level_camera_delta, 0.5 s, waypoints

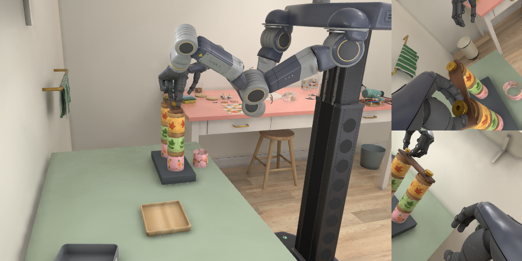R -38 299 1436, -33 90 -28, -69 -43 -58, 40, tips 15 19 124, 24 74 125, 6 74 125, -10 40 66, -22 39 59. L -56 270 1092, 0 100 0, 39 0 -92, 22, tips 16 -28 124, 23 -64 125, 6 -65 125, -10 -43 56, -22 -42 51. Base. Camera 1344, 1 32 95, 100 -3 0

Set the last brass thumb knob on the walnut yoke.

R501500500500500500501t500500500i500500500m500500500r500500500l500500500 L500500499500539500485t500495499i500502499m500502499r500500500l500500500 B500500500
